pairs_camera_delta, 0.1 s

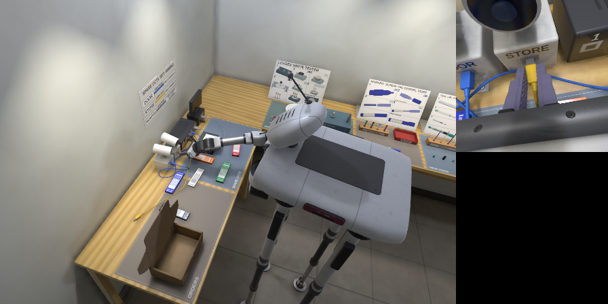R -280 4 1722, -77 22 60, 33 -67 67, 14. Base. Camera 1276, 6 -71 -70

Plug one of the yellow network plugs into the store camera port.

position x=-8 y=-2 z=+1 rotation rx=+0.2 ry=-0.1 rz=+0.2 grip=-14 | base forward=+0 left=+0 turn_left=+0.0
